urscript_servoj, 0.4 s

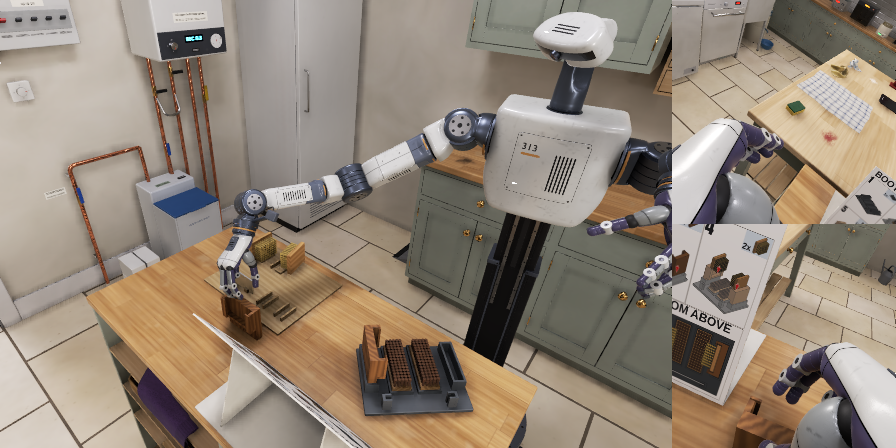R joints 29 50 2 54 71 -66 -17, 589 -580 157, 6 35 -93, 99 -16 0, 41, tips 15 18 125, 24 75 126, 6 75 125, -10 41 66, -21 39 59. L joints 78 56 -51 137 55 -89 134, 506 140 494, 46 -68 -57, -76 -63 15, 96, tips 15 12 123, 21 -106 124, 4 -106 125, -13 -107 122, -28 -104 102. Torso joints 880. Base. Camera 1189 -3 867, -75 -40 -53, -49 87 3
servoj([0.5125, 0.8704, 0.0344, 0.9498, 1.2414, -1.1464, -0.2886]) # right
rq_move(145) # right
set_thumb([0.015, 0.018, 0.125]) # right
set_index([0.024, 0.075, 0.126]) # right
set_middle([0.006, 0.075, 0.125]) # right
set_ring([-0.010, 0.041, 0.066]) # right
set_little([-0.021, 0.039, 0.059]) # right
servoj([1.3679, 0.9703, -0.8988, 2.3839, 0.9530, -1.5477, 2.3400]) # left
rq_move(0) # left
set_thumb([0.015, 0.012, 0.123]) # left
set_index([0.021, -0.106, 0.124]) # left
set_middle([0.004, -0.106, 0.125]) # left
set_ring([-0.013, -0.107, 0.122]) # left
set_little([-0.028, -0.104, 0.102]) # left
set_torso([0.880])
set_base([0.000, 0.000, 0.0000])

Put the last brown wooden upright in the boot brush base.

servoj([0.6011, 0.8506, 0.0127, 0.7757, 1.2510, -1.1407, -0.4282]) # right
rq_move(144) # right
set_ring([-0.010, 0.041, 0.065]) # right
set_base([0.000, 0.000, 0.0001])
